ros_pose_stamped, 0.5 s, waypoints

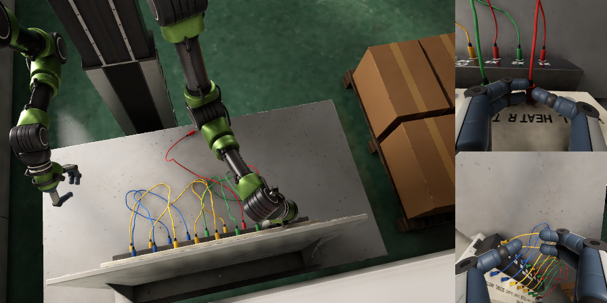R 322 -200 1063, 9 24 -97, -94 34 -1, 24, tips 0 -21 129, 12 20 131, -12 20 130. L 541 420 1013, 7 0 -100, 5 100 1, 5, tips 0 10 128, 12 -11 131, -12 -13 132. Base. Camera 724 217 2153, -37 7 -93, 19 98 0
right_pose: {position: {x: 0.3216, y: -0.1998, z: 1.0633}, orientation: {x: -0.570, y: 0.812, z: 0.072, w: 0.107}}
right_gripper: {position: 0.0239}
right_thumb: {thumb_x: 0.0000, thumb_y: -0.0212, thumb_z: 0.1295}
right_index: {index_x: 0.0115, index_y: 0.0199, index_z: 0.1308}
right_middle: {middle_x: -0.0115, middle_y: 0.0195, middle_z: 0.1303}
left_pose: {position: {x: 0.5413, y: 0.4195, z: 1.0126}, orientation: {x: 0.025, y: 0.999, z: 0.003, w: 0.037}}
left_gripper: {position: 0.0048}
left_thumb: {thumb_x: 0.0000, thumb_y: 0.0095, thumb_z: 0.1275}
left_index: {index_x: 0.0115, index_y: -0.0114, index_z: 0.1310}
left_middle: {middle_x: -0.0115, middle_y: -0.0133, middle_z: 0.1323}
base: {forward: 0.0000, left: 0.0000, turn_left: 0.000}

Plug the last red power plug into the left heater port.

right_pose: {position: {x: 0.3209, y: -0.2000, z: 1.0634}, orientation: {x: -0.570, y: 0.811, z: 0.071, w: 0.108}}
right_gripper: {position: 0.0242}
right_thumb: {thumb_x: 0.0000, thumb_y: -0.0221, thumb_z: 0.1293}
right_index: {index_x: 0.0115, index_y: 0.0198, index_z: 0.1310}
right_middle: {middle_x: -0.0115, middle_y: 0.0198, middle_z: 0.1304}
left_pose: {position: {x: 0.5207, y: 0.4066, z: 1.0363}, orientation: {x: 0.012, y: 0.999, z: 0.000, w: 0.040}}
left_gripper: {position: 0.0237}
left_thumb: {thumb_x: 0.0000, thumb_y: 0.0203, thumb_z: 0.1295}
left_index: {index_x: 0.0115, index_y: -0.0202, index_z: 0.1311}
left_middle: {middle_x: -0.0115, middle_y: -0.0199, middle_z: 0.1310}
base: {forward: -0.0002, left: -0.0001, turn_left: 0.001}
